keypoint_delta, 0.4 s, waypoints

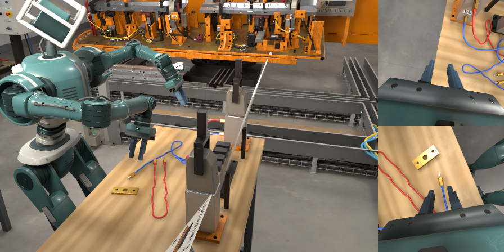R -214 667 1147, -20 89 -40, -89 1 46, 32. L -32 585 1514, 43 89 -13, -30 1 -95, 32. Base. Camera 739, -1 43 90, 100 2 0

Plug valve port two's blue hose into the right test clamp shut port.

R487561475502500501501500500 L500500500500500500500499500 B500500500
